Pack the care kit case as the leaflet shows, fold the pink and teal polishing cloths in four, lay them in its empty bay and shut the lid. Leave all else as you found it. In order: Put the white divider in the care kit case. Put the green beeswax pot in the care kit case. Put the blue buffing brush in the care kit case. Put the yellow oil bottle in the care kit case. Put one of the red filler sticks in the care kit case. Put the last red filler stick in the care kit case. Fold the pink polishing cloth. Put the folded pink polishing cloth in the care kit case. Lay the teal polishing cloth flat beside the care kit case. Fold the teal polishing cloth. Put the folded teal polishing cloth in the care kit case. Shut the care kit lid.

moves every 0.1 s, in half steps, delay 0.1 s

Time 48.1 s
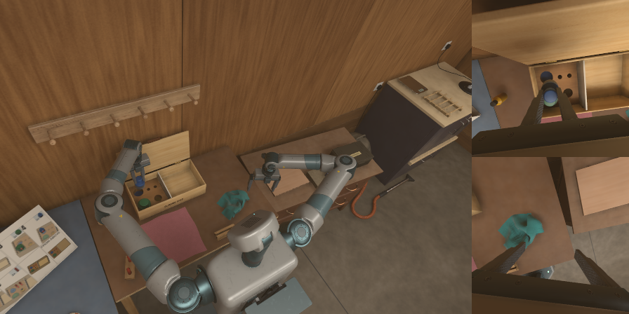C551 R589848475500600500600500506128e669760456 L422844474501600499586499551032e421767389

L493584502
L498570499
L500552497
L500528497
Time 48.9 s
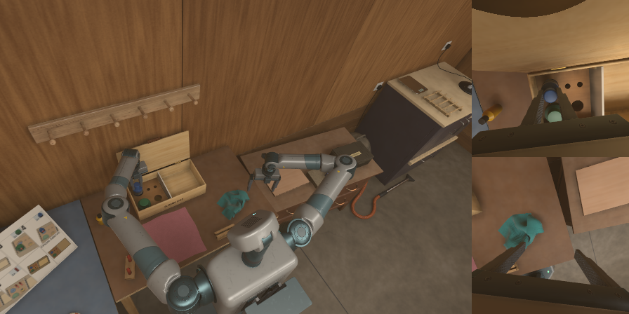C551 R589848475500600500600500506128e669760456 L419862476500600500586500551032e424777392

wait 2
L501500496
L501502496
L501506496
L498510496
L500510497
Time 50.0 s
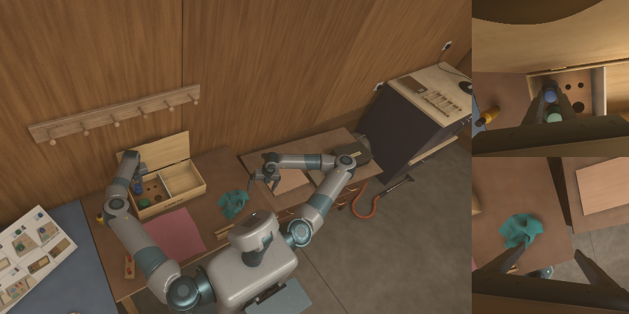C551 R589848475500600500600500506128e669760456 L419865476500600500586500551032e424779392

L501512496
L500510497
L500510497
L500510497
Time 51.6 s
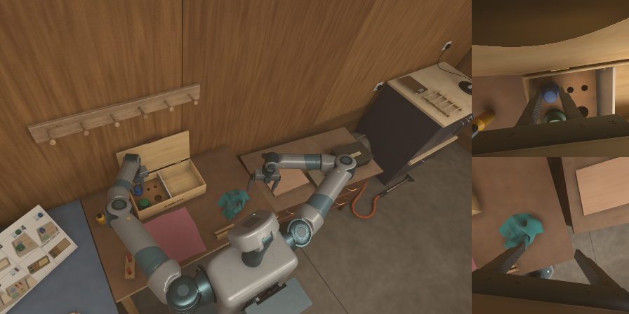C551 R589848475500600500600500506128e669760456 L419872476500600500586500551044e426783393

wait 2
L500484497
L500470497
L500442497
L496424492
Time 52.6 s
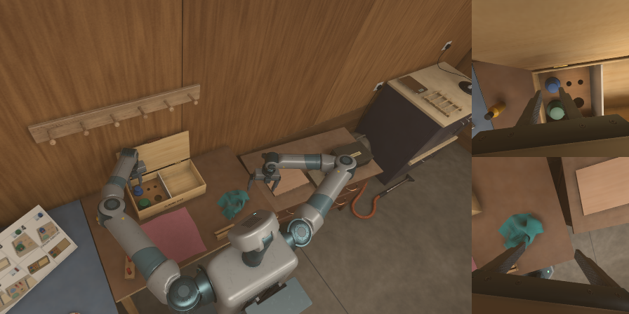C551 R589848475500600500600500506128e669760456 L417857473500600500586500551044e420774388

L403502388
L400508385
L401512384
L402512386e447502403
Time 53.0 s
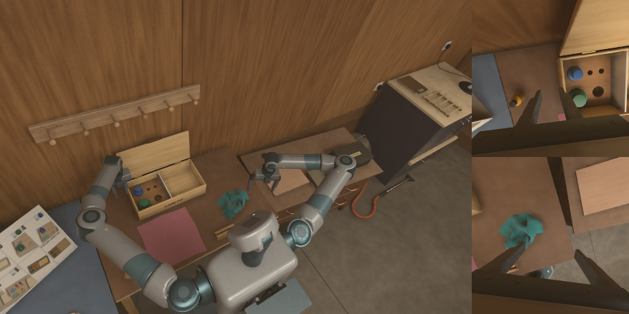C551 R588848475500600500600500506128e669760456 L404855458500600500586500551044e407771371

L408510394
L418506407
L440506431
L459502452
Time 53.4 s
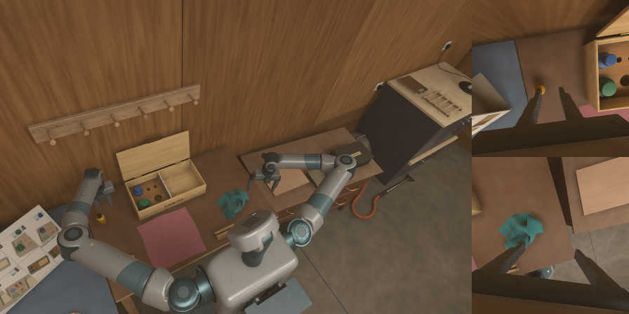C551 R589848475500600500600500506128e669759456 L386857438500600500586500551044e398771355

L480502474
hold
hold
hold
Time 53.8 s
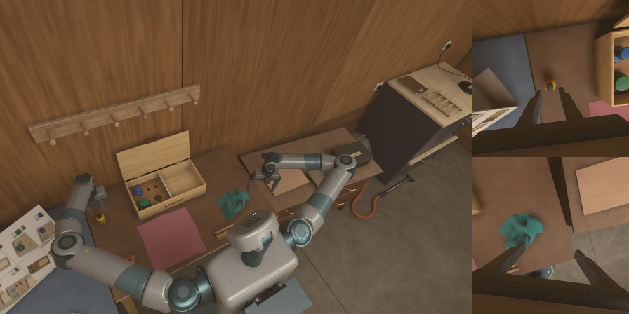C551 R588848475500600500600500506128e669759456 L380858432500600500586500551044e396772350

L501506498
L500514500
L499530502
L497544500
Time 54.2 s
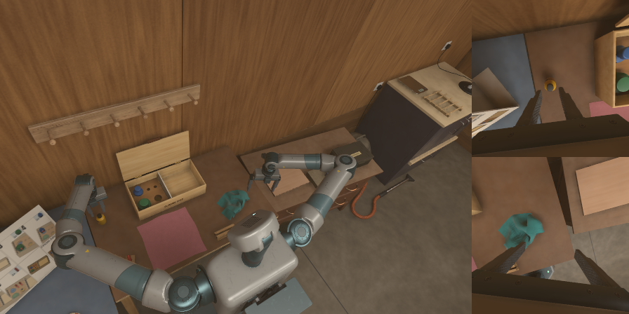C551 R588848475500600500600500506128e669759456 L380860432500600500586500551044e396772350

L499550502
L500546500
L500536500
L500526497
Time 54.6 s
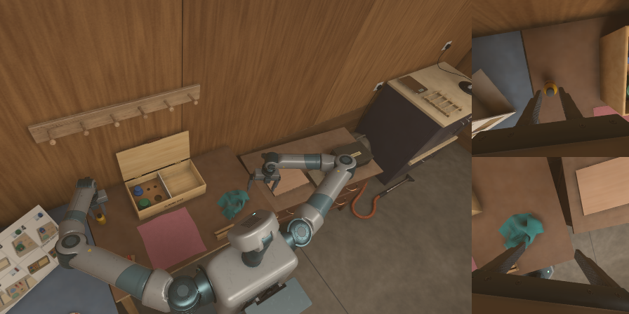C551 R588848475500600500600500506128e669759456 L380868432500600500586500551044e397777352

L500516497
hold
hold
hold
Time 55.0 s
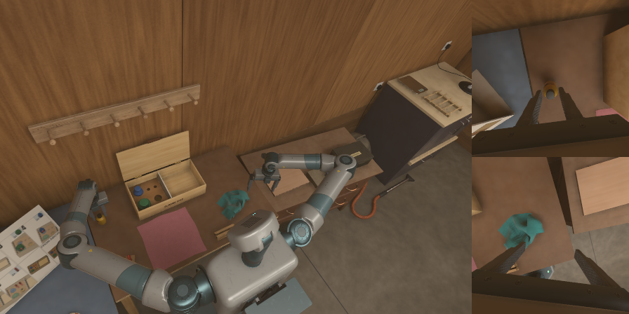C551 R588848475500600500600500506128e669759456 L380871432500600500586500551044e397779352

L501498498500500500470
hold
hold
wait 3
L500486497500500500490e501488508
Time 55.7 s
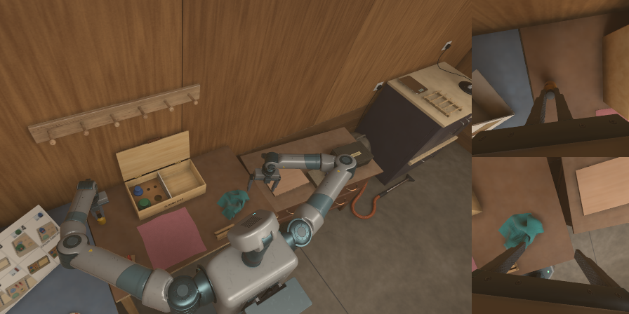C551 R588848475500600500600500506128e669759456 L380871432500600500586500551021e397779352

L500470497
L500444497
L503420497
L503396497
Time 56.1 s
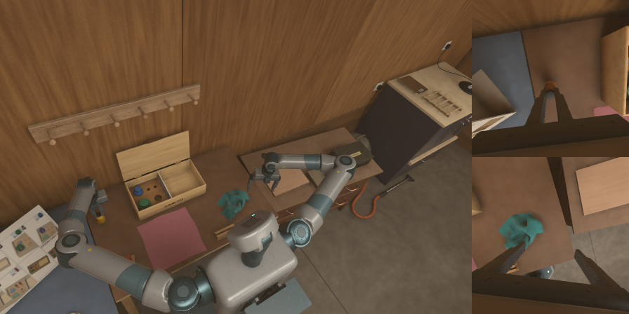C551 R588848475500600500600500506128e669760456 L380865432500600500586500551021e397776352

L504380498
L521378506e502440501
L540388517
L573420537
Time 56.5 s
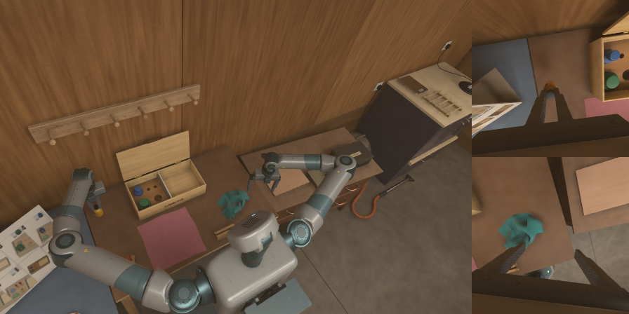C551 R588848475500600500600500506128e669760456 L381846433500600500586500551021e396767349

L600454551
L619482560e528486561
L624496563
L626500564
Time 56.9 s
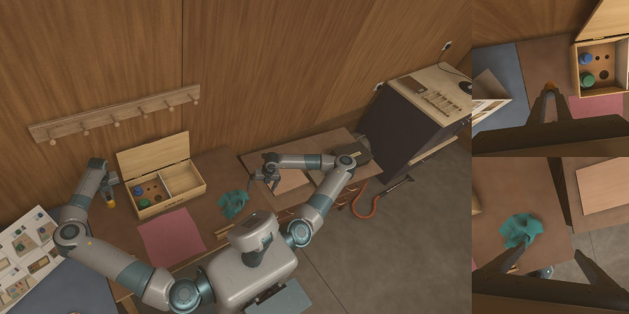C551 R588848475500600500600500506128e669760456 L398838442500600500586500551021e398761356

L626500564
L626500564e545502578
L626500564e551496580
L626500564
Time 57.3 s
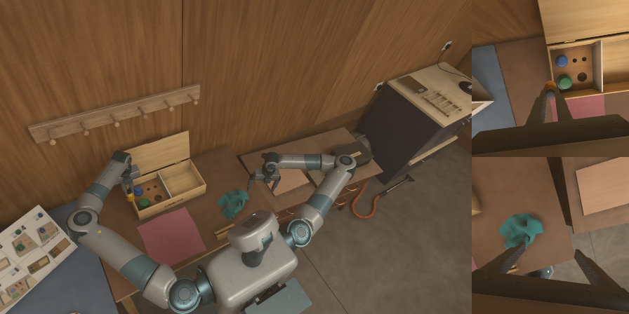C551 R589848475500600500600500506128e669760456 L419839453500600499586500551021e405761368

L624502563
L617512559
L605526552
L572548535503500500500e544528551
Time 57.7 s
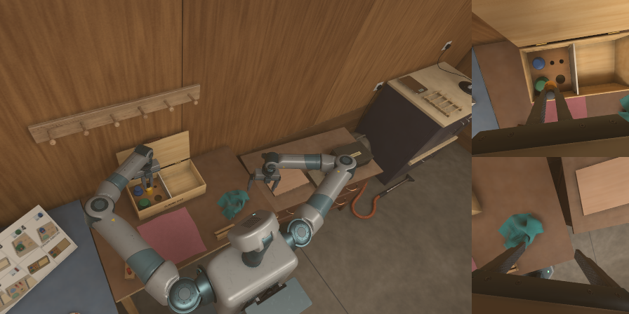C551 R589848475500600500600500506128e669760456 L440840464500600499586501551021e415761382

L540566517e528536533
L515576504e513544516
L504576498e510546513
L500564497
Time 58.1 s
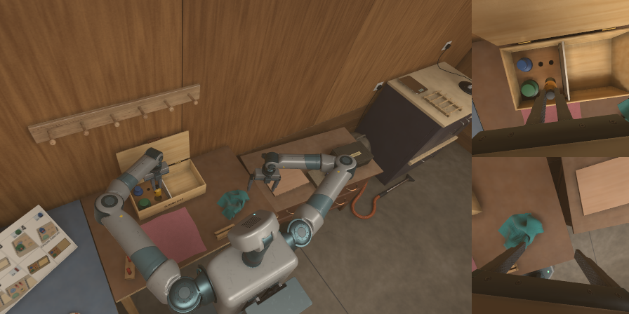C551 R589848475500600500600500506128e669760456 L448851468500600500586500551021e420766388

L500548497
L500524497
L500510497
hold
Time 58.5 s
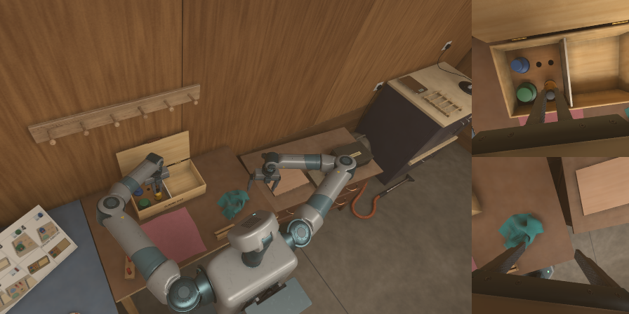C551 R589848475500600500600500506128e669761456 L448859468500600500586500551021e421772389

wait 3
L500498497
L500500497
L498504496
L498508496
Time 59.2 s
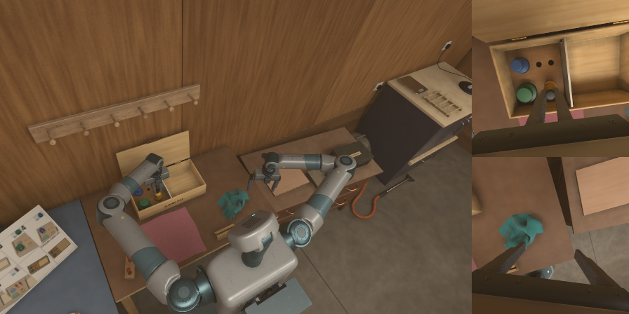C551 R589848475500600500600500506128e669761456 L448860468500600500586500551021e421772389

L500510497
L500510497
L500510497
L500510497
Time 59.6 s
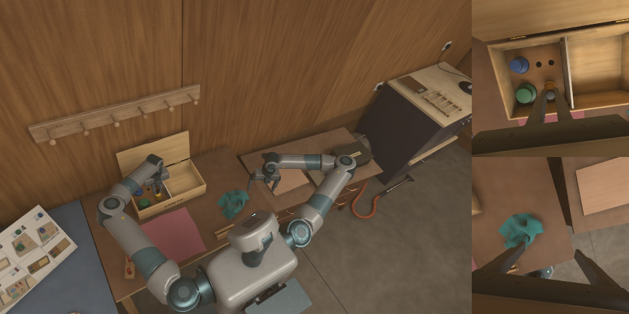C551 R589848475500600500600500506128e669761456 L448862468500600500586500551021e421773389

L500512497
L500512497
L500512497
L500510497
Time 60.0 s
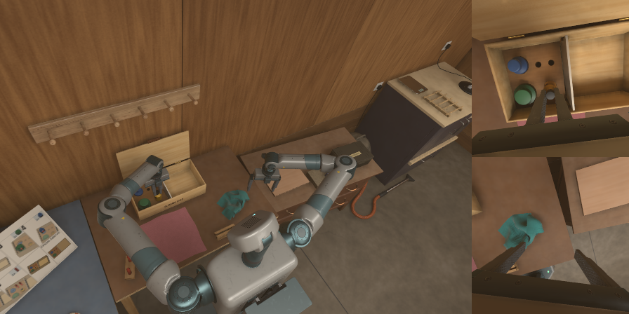C551 R589848475500600500600500506128e669761456 L448864468500600500586500551021e421775389

L500510497
L500510497
L500510497
L500510497
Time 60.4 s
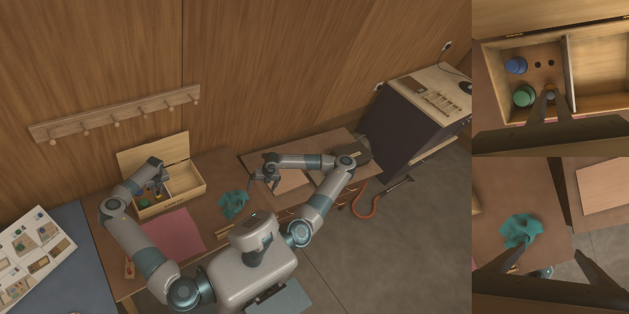C551 R589848475500600500600500506128e669761456 L448866468500600500586500551021e421776390

L500512497
L500512497
hold
hold
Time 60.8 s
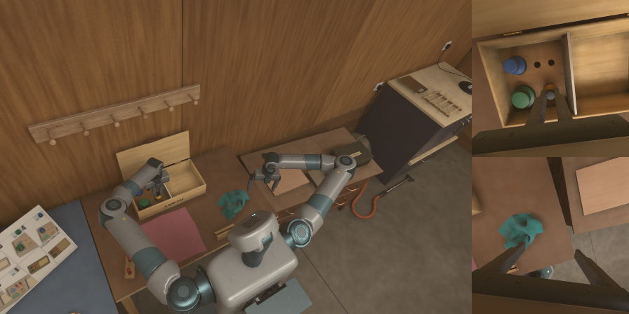C551 R589848475500600500600500506128e669761456 L448868468500600500586500551021e422778390

hold
L500498497500500500513
hold
hold
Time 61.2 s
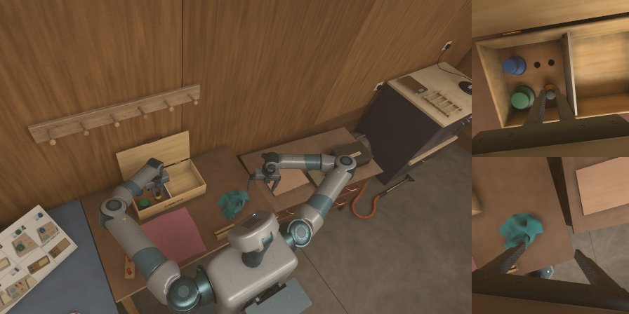C551 R589848475500600500600500506128e669761456 L448869468500600500586500551025e422778390

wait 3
L500486497
L500470497
L500440497e499462502
L499422489
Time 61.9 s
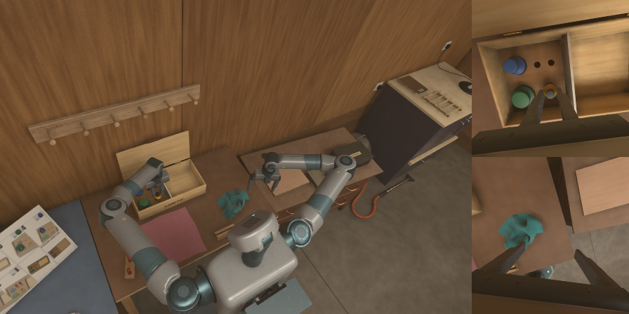C551 R589848475500600500600500506128e669761456 L448867468500600500586500551034e422777390

L493422455
L484444412
L475470376
L471488355
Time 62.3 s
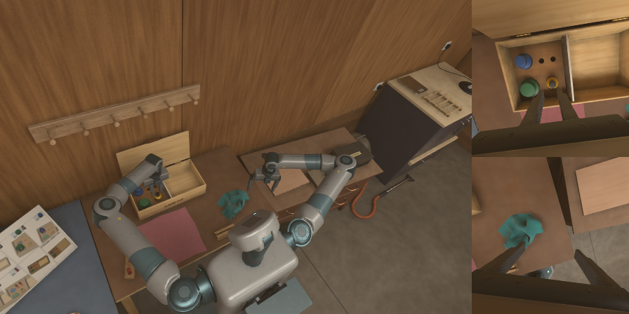C551 R589848475500600500600500506128e669760456 L447855463500600500586500551034e416769384

L472500348e424492387
L473506344e431490382
L473508344
L473508344
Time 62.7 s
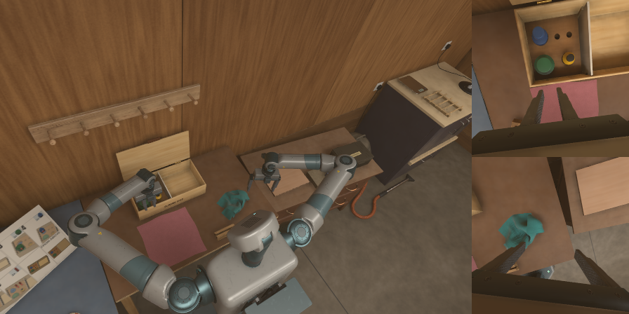C551 R588848475500600500600500507128e669760456 L442854438500600501586500551034e403766365

L473506344
L473506344
L473506344
L474506342e474504355
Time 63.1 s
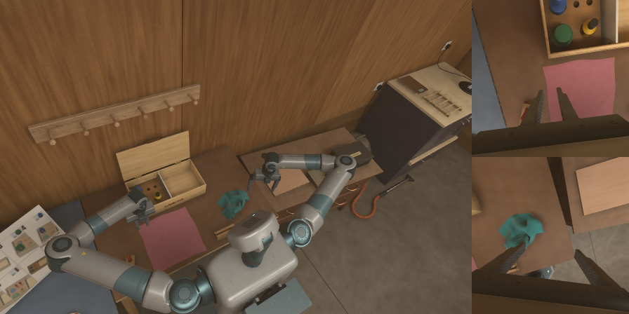C551 R589848475500600500600500506128e669760456 L437856412500600501586500551034e393766342

L473508344e483504352
L474506348
L477506357
L479504374
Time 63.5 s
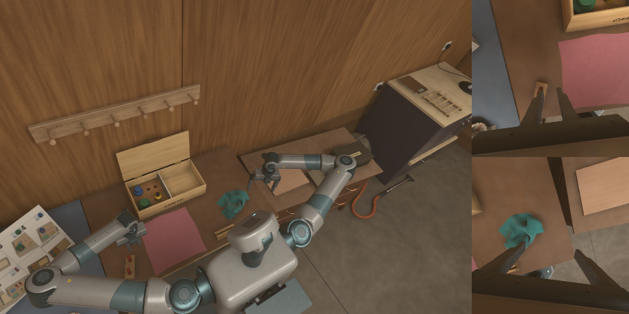C551 R588848475500600500600500506128e669760456 L432857386500600501586500551034e390767315

L486504403
L489502434
L495500465
hold
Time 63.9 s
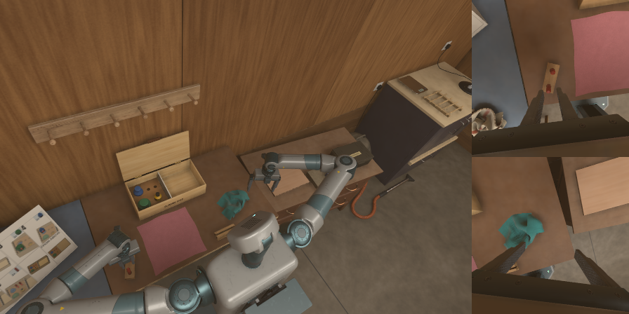C551 R588848475500600500600500506128e669760456 L429858368500600501586499551034e391769294

hold
hold
hold
hold
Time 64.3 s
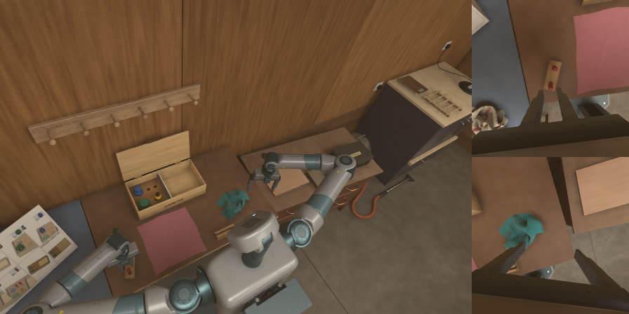C551 R588848475500600500600500506128e669760456 L429858366500600500586500551034e392769292

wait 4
L503512500
L502524501
L502542501
L500550500
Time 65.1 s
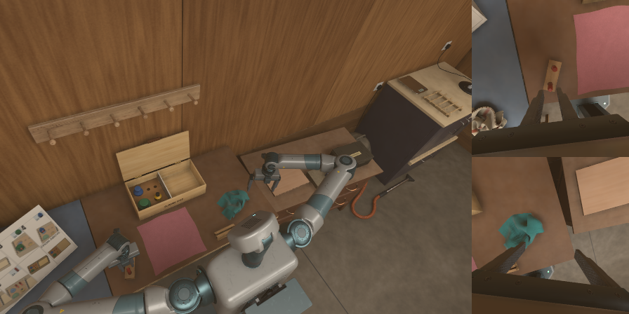C551 R588848475500600500600500506128e669760456 L429860366500600500586500551034e391770293

L500556500
L501554498
L501546498e498512519
L500538497e497506516
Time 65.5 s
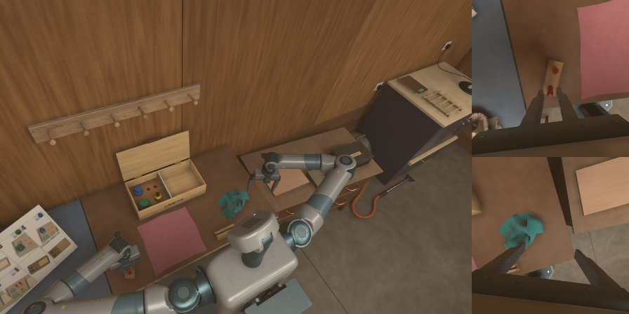C551 R588848475500600500600500506128e669760456 L429870366500600500586500551034e391773296

L501522498e498504509
L501510498
hold
hold
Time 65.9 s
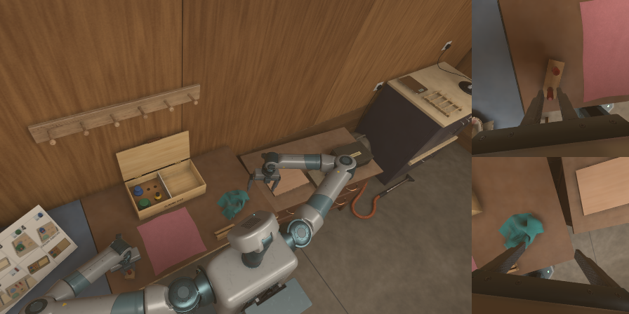C551 R588848475500600500600500506128e669760456 L429874366500600500586500551034e391774297

hold
L501498498500500500476
hold
hold
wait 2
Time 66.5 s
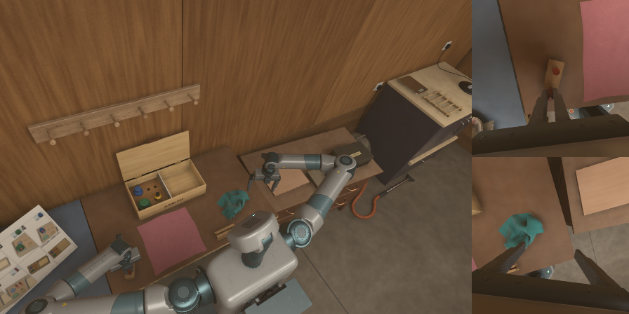C551 R588848475500600500600500506128e669760456 L429874366500600500586500551015e391774297

L500498500500500500494
L500498500500500500504
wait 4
L501486498
L501468498
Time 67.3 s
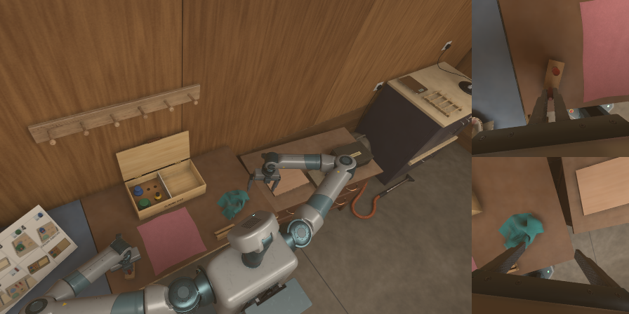C551 R588848475500600500600500506128e669760456 L429874367500600500586500551015e391774298

L501440498
L501414498
L500388500
Re499500502 L501376508e502456491
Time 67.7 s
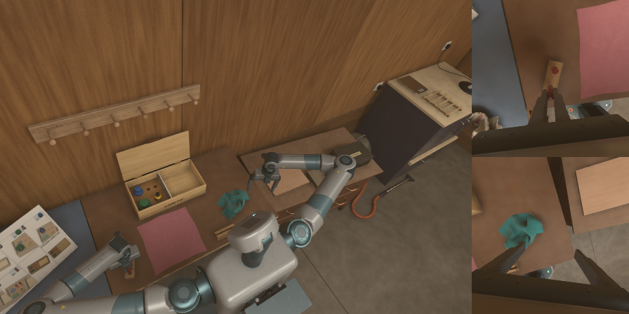C551 R588848475500600500600500506128e669760456 L429866367500600500586500551015e391772295

L503386541
L505408576
L505442615
L505472636
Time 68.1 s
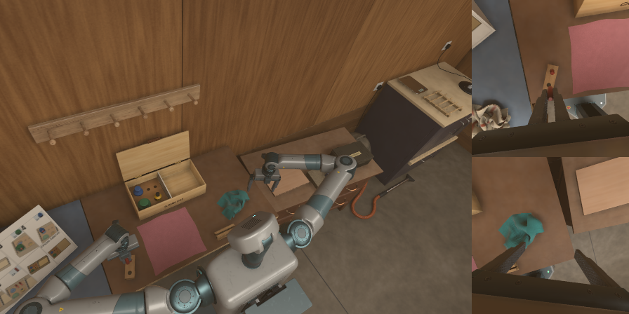C551 R589848474500600500600500506128e669760456 L429846372500600500586500551015e391765298

L505492646e502476653
L505500649
L505500649
L505500649
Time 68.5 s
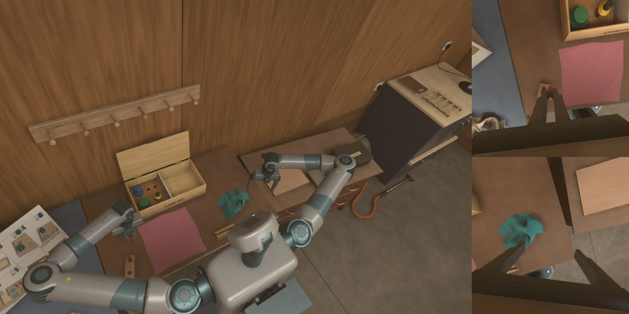C551 R588848475500600500600500506128e669760456 L430843397500600499586500551015e390760323

L505500649
L504502650e539504635
L505502649e546504630
L504500650e554504629
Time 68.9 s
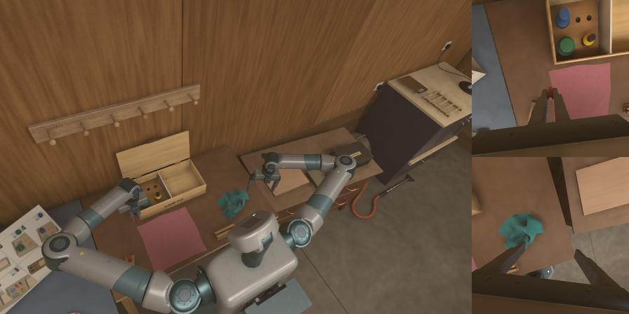C551 R588848475500600500600500506128e669760456 L431843422501600499586500551015e395760347

L504502647e563508629
L502500649
L502500649
L501502648
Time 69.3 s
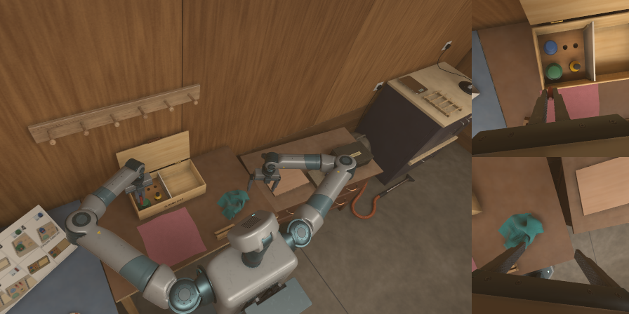C551 R589848475500600500600500506128e669760456 L432844448501600499586500551015e405761369

L502508641
L501516632
L500538598e592540590
L498562560e569546561
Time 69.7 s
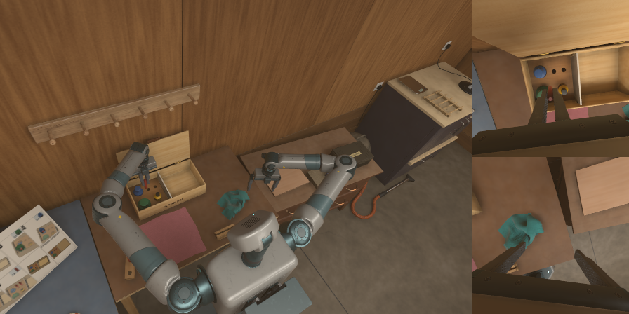C551 R589848475500600500600500506128e669760456 L433845473501600499586500551015e421766390

L495580525
L493586505
L494574498
L497556497
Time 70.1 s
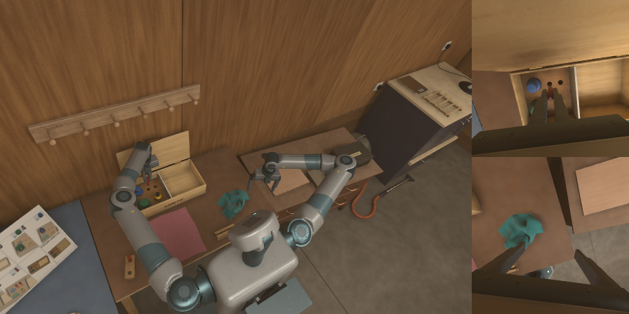C551 R589848475500600500600500506128e669760456 L433857482500600499586500551015e430773397

L498532496
hold
hold
hold
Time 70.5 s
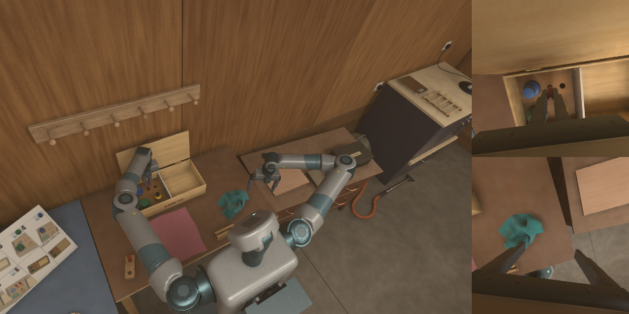C551 R589848475500600500600500506128e669760456 L432865482500600500586500551015e431778398

hold
L500498497
hold
hold
L500502497
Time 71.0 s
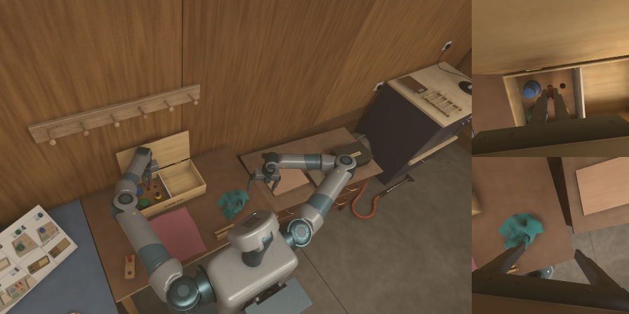C551 R589848475500600500600500506128e669760456 L432865482500600500586500551015e431778398

L500506497
L500510497
L501510496
L501510496
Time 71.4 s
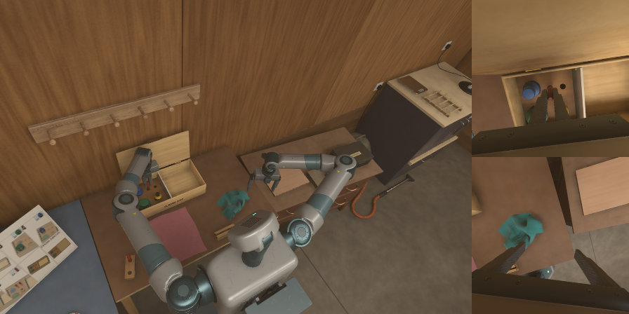C551 R589848475500600500600500506128e669760456 L432866482500600500586500551015e432779398

L501510496
L498512496
L500512497
L500512497
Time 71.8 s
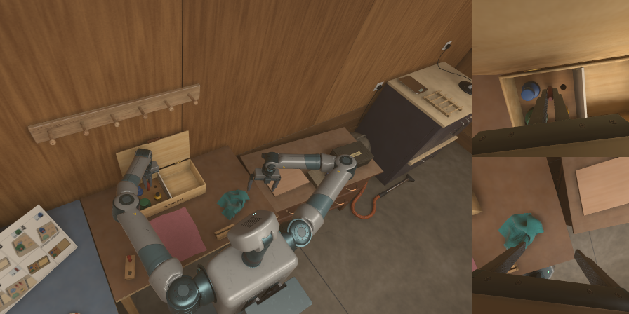C551 R589848475500600500600500506128e669760456 L432868482500600500586500551015e432780398

L500510497
L500510497
L500510497
L501510496
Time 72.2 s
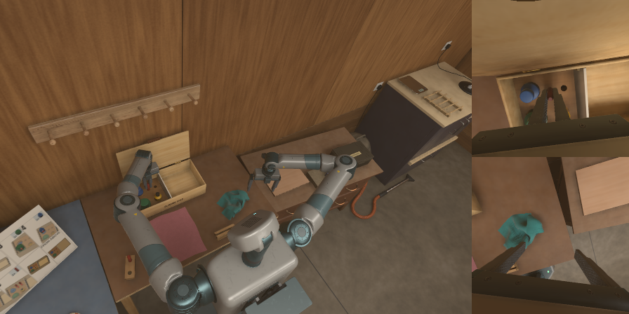C551 R589848475500600500600500506128e669760456 L432870482500600500586500551015e432782398

L501512496
L500512497
L500512497
L500508497
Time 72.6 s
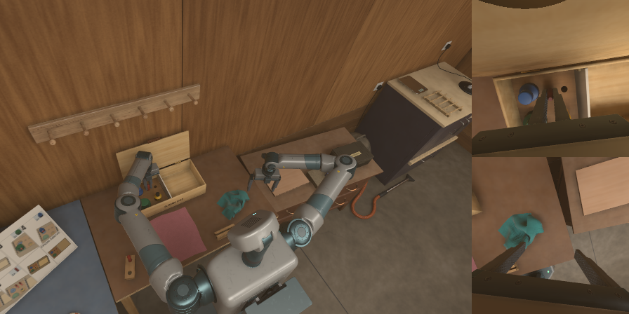C551 R589848475500600500600500506128e669760456 L432873482500600500586500551015e433784399

hold
hold
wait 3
L499498494
hold
